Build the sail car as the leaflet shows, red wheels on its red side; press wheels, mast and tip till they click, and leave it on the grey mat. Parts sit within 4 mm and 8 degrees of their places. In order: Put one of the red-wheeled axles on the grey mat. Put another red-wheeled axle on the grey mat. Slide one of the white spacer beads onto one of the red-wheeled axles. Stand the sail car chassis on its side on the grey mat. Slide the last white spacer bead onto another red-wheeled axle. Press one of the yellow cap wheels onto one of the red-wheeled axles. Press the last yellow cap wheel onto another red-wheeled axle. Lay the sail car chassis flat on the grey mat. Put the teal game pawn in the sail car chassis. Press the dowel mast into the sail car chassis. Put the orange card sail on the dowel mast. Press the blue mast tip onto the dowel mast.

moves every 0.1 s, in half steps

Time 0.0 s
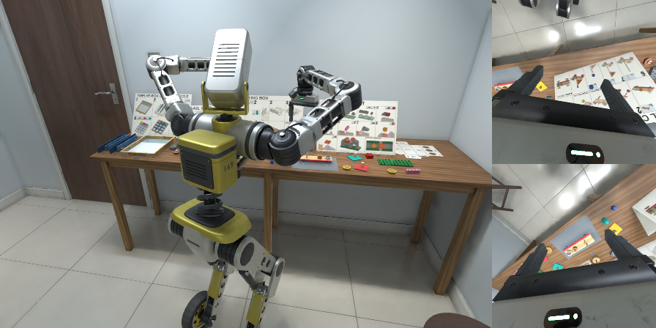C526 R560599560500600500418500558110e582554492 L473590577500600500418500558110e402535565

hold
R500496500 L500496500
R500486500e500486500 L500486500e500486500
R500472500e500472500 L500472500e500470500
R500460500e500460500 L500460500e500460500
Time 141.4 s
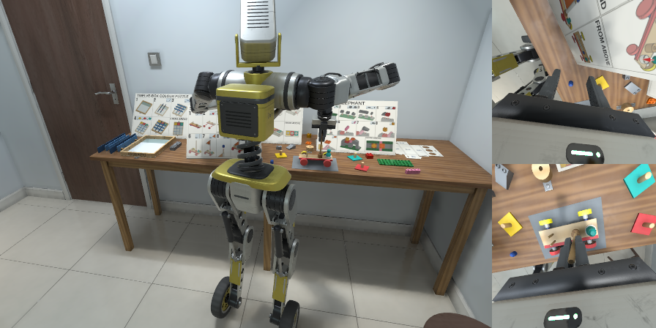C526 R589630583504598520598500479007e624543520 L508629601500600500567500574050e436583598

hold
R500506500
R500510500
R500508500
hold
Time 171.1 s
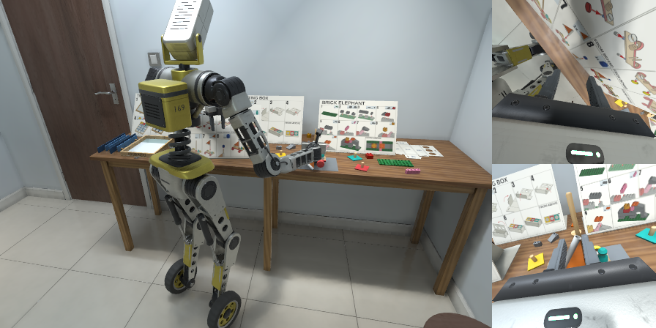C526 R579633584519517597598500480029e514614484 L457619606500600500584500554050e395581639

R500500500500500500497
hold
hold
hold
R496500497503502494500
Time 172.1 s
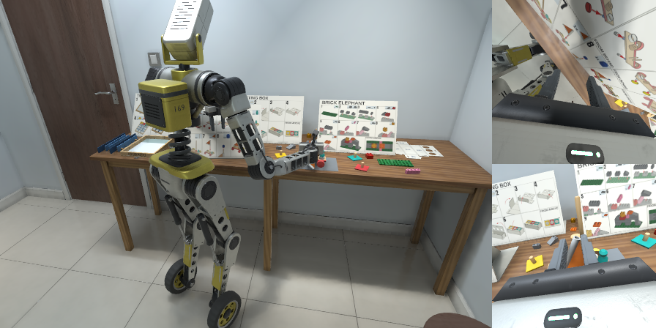C526 R577631582524510597597494477026e509617484 L457619606500600500584500554050e395581639

R500494500500500498497
R500498500
hold
hold
hold
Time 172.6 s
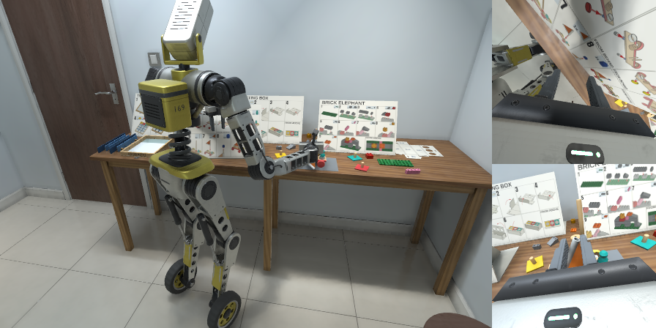C526 R577630582524510597597493477024e509616484 L457619606500600500584500554050e395581639

R500500500503502496500
R498498500505504495500
R496498499505504495500
R496496499505502493500
R496496499505502493500
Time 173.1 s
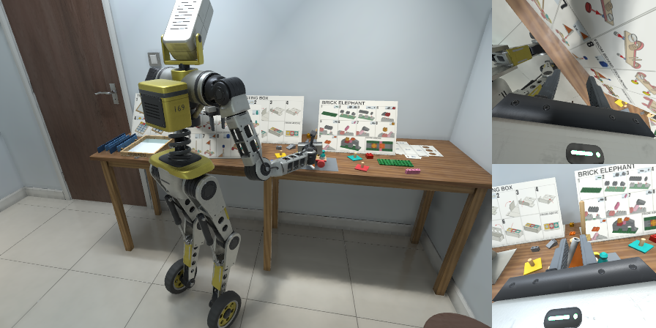C526 R576629582526504596596489474023e505618486 L457619606500600500584500554050e395581639

R496498497505504493497
R496500499505504495496
R498502500503502496509
R500508500500500498497
hold
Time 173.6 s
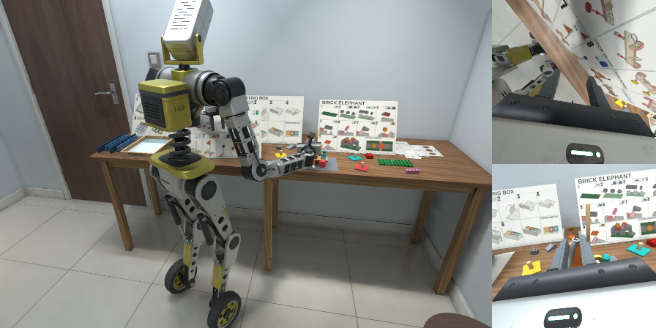C526 R576628582528499596595487472021e502620488 L457619606500600500584500554050e395581639

hold
hold
R500508498498500500496
R500508498498500500509
hold
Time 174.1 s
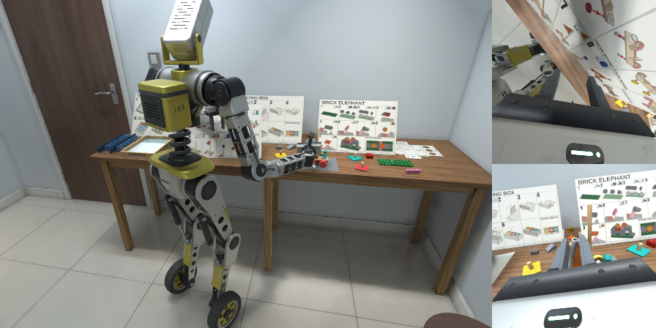C526 R576628582528498596595487472021e502620488 L457619606500600500584500554050e395581639

R500510500
R498508500498500502509
hold
R500508500
hold
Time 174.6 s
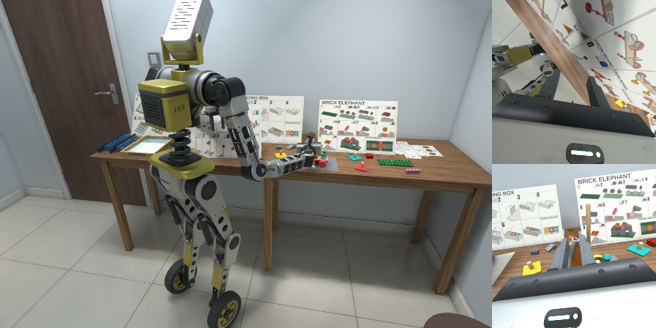C526 R576629582528499596595488472021e502620488 L457619606500600500584500554050e395581639

hold
hold
R500504500
R500502500
R501500504
R501502508
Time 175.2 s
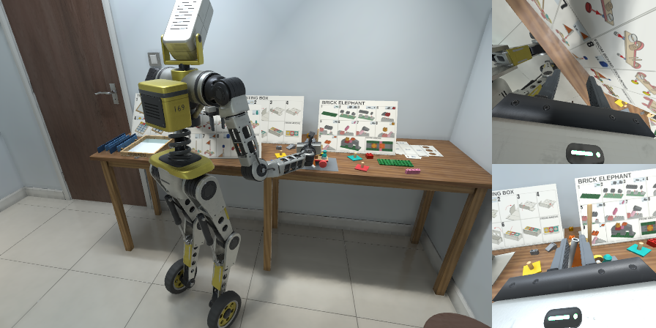C526 R576628583528499596595488472021e502620488 L457619606500600500584500554050e395581639

R502502511
R502502509
R501504506
R501506506
hold
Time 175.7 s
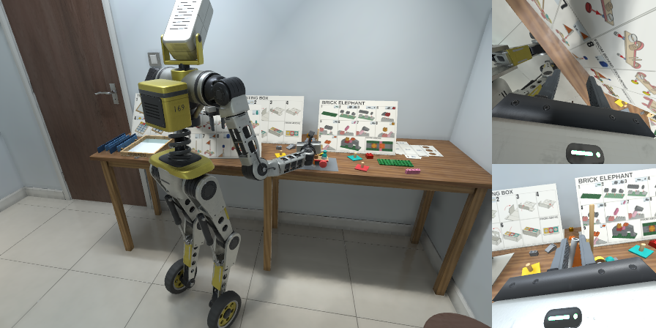C526 R576629585528499596595488472020e503620490 L457619606500600500584500554050e395581639

R500506500498500500500
hold
hold
hold
hold
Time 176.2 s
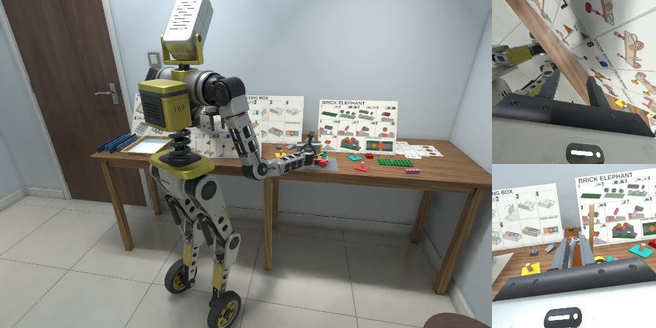C526 R576629585529499596595488472020e503620490 L457619606500600500584500554050e395581639

hold
R499504496
R498504491
R498504489
R498504489
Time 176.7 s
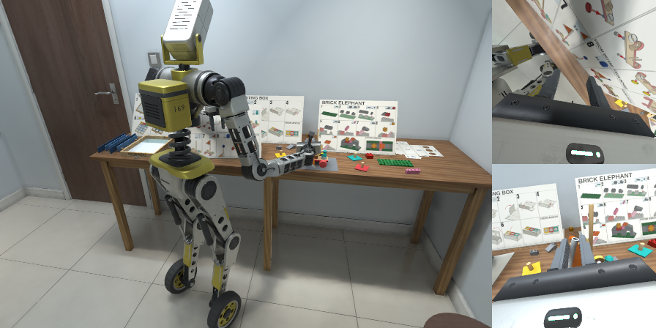C526 R575629583529499596595488472021e502620489 L457619606500600500584500554050e395581639

R498506489
R498506489
hold
hold
hold
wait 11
